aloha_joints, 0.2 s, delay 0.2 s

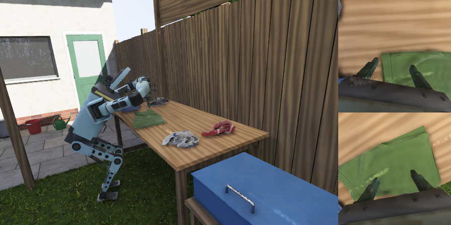R joints 143 30 -81 103 103 -102 75, 499 -110 347, 9 0 -100, 0 -100 0, 85. L joints 144 33 -85 98 98 -98 65, 546 141 347, 16 -1 -99, -3 -100 0, 85. Torso joints 248. Base. Camera 354 -1878 776, 18 94 -28, 98 -20 -6
[2.518, 0.575, -1.482, 1.711, 1.718, -1.710, 1.126, 0.77, 2.499, 0.520, -1.422, 1.796, 1.794, -1.773, 1.312, 0.77, 0.248, 0.000, 0.000, 0.000]

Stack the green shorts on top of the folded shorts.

[2.480, 0.616, -1.453, 1.706, 1.723, -1.726, 0.801, 0.75, 2.495, 0.463, -1.414, 1.842, 1.782, -1.747, 1.377, 0.75, 0.248, 0.000, 0.000, 0.000]
